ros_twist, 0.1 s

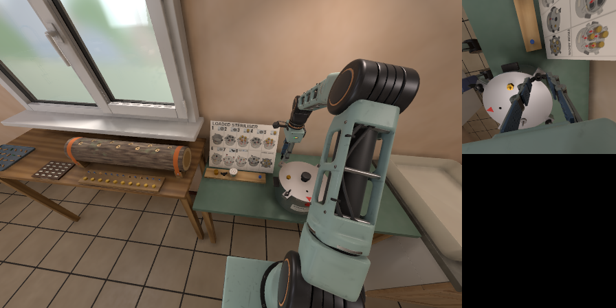R 589 -76 223, 0 1 -100, 100 4 0, 40. Base. Camera 0 143 797, 70 7 -71, 11 -99 0

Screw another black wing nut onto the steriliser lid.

twist: {linear: {x: 0.003, y: -0.006, z: -0.071}, angular: {x: 0.00, y: 0.00, z: 0.00}}
gripper: {position: 0.030}
cmd_vel: {linear: {x: 0.000, y: 0.000}, angular: {z: 0.00}}
